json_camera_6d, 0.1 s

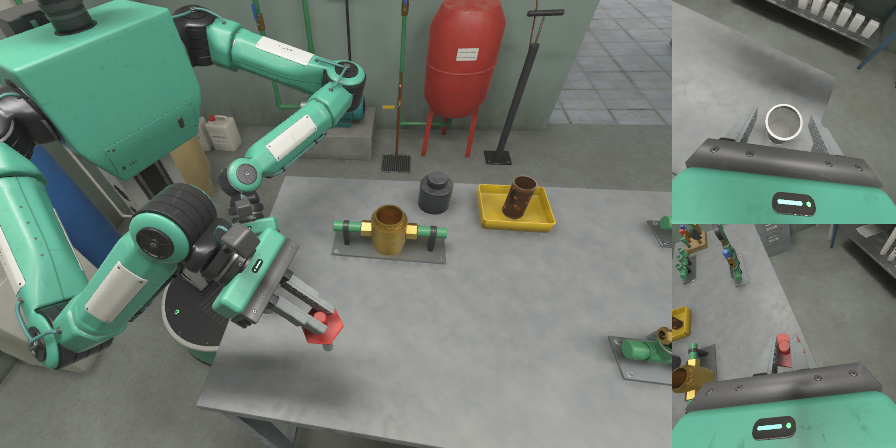R -21 120 438, 77 58 25, -36 72 -59, 17. L -154 114 682, 17 98 3, -98 17 -3, 76. Base. Camera 673, -9 -66 -75
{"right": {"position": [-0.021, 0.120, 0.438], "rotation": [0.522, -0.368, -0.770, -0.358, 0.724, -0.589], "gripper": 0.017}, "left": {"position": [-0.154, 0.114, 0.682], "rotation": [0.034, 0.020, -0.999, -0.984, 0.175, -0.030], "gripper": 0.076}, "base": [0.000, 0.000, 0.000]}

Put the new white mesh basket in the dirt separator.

{"right": {"position": [-0.021, 0.119, 0.438], "rotation": [0.522, -0.369, -0.769, -0.358, 0.724, -0.590], "gripper": 0.009}, "left": {"position": [-0.154, 0.114, 0.682], "rotation": [0.035, 0.020, -0.999, -0.984, 0.175, -0.031], "gripper": 0.048}, "base": [0.000, 0.000, 0.000]}
